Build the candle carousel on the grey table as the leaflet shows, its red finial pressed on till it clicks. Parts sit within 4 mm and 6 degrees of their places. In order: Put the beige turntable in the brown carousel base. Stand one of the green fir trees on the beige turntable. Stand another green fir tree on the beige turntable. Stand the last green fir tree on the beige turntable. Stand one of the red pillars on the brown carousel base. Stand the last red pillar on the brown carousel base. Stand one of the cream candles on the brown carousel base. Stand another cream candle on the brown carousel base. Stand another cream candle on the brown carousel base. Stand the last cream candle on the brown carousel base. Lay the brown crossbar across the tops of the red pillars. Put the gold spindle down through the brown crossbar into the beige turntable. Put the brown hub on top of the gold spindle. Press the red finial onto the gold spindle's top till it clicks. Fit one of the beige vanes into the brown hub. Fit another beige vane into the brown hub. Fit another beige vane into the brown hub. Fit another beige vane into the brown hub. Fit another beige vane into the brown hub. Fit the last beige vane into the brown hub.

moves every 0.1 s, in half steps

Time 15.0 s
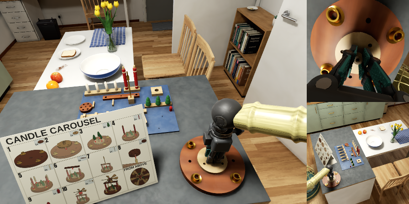C544 R551661346501600500499500400016e629556268

hold
hold
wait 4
R500498500500500500519
hold
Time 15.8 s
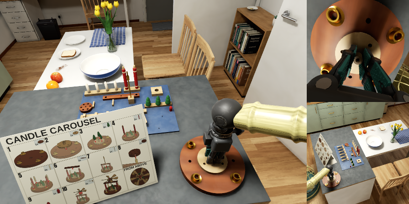C544 R551661346501600500499500400026e629556267

hold
R498500499
hold
hold
R498496499
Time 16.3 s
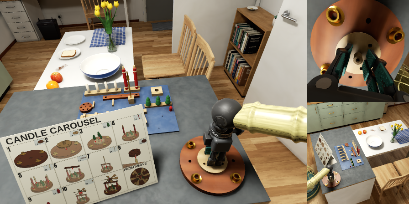C544 R551661346501600500499500400035e629556268

R498476499
R497456503
R488448522
R477450546500498500500
